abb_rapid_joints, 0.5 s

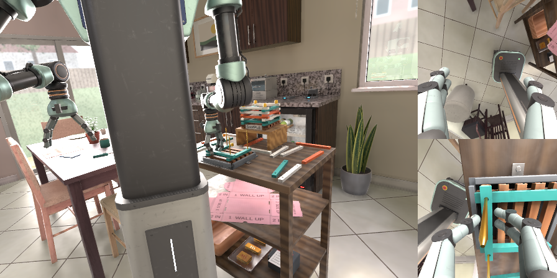R joints -9 3 96 2 -88 58, 359 -254 59, -1 -1 -100, 53 -85 0, 24, tips 0 -21 145, 12 20 146, -12 20 146. L joints -29 35 138 31 -102 116, 259 300 221, 0 0 -100, 0 -100 0, 126, tips 0 75 145, 12 -74 147, -12 -74 147. Torso joints 930. Base. Camera -626 -9 385, 94 -21 -26, -24 -97 -9
T_ROB_R: MoveAbsJ [-9.2,2.7,96.4,2.2,-88.0,58.2], vmax, fine, tool0;
T_ROB_R: g_MoveTo 24.1;
T_ROB_R: Set_thumb [0.0,-21.3,145.1];
T_ROB_R: Set_index [11.5,19.9,146.3];
T_ROB_R: Set_middle [-11.5,20.0,146.4];
T_ROB_L: MoveAbsJ [-28.9,35.4,137.8,31.2,-101.9,116.1], vmax, fine, tool0;
T_ROB_L: g_MoveTo 126.1;
T_ROB_L: Set_thumb [0.0,75.1,145.4];
T_ROB_L: Set_index [11.5,-74.1,146.5];
T_ROB_L: Set_middle [-11.5,-74.1,146.5];
Set_torso [930.1];
Set_base [0.0,0.0,0.0];

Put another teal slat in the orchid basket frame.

T_ROB_R: MoveAbsJ [-14.2,6.9,109.3,6.2,-95.8,60.1], vmax, fine, tool0;
T_ROB_R: g_MoveTo 23.4;
T_ROB_R: Set_thumb [0.0,-20.0,145.1];
T_ROB_R: Set_index [11.5,18.8,146.3];
T_ROB_R: Set_middle [-11.5,19.0,146.5];
T_ROB_L: MoveAbsJ [-29.0,35.3,137.9,31.1,-102.0,116.1], vmax, fine, tool0;
